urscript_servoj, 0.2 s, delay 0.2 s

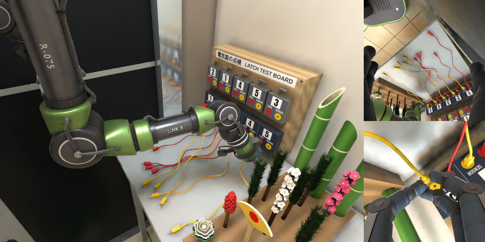R joints 74 -9 103 -23 -65 -56, 211 -678 899, 46 -60 -66, 87 16 46, 0, tips 0 -6 143, 12 14 148, -12 -1 143. L joints -60 -2 140 -25 -94 -144, 309 -92 1113, 8 -21 -97, 96 -26 14, 126, tips 0 75 145, 12 -74 147, -12 -74 147. Torso joints 727. Base. Camera -282 -404 1370, 83 -4 -56, -5 -100 0
servoj([1.2892, -0.1529, 1.7963, -0.4059, -1.1383, -0.9722]) # right
rq_move(255) # right
set_thumb([0.000, -0.006, 0.143]) # right
set_index([0.012, 0.014, 0.148]) # right
set_middle([-0.012, -0.001, 0.143]) # right
servoj([-1.0435, -0.0333, 2.4388, -0.4299, -1.6369, -2.5143]) # left
rq_move(0) # left
set_thumb([0.000, 0.075, 0.145]) # left
set_index([0.012, -0.074, 0.147]) # left
set_middle([-0.012, -0.074, 0.147]) # left
set_torso([0.727])
set_base([0.000, 0.000, 0.0000])

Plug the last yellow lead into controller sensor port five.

servoj([1.3193, -0.1086, 1.7607, -0.3519, -1.1179, -1.0817]) # right
set_thumb([0.000, 0.006, 0.137]) # right
set_index([0.012, -0.004, 0.140]) # right
set_middle([-0.012, -0.005, 0.141]) # right
servoj([-1.0442, -0.0325, 2.4377, -0.4307, -1.6370, -2.5141]) # left
set_base([0.000, 0.000, 0.0001])
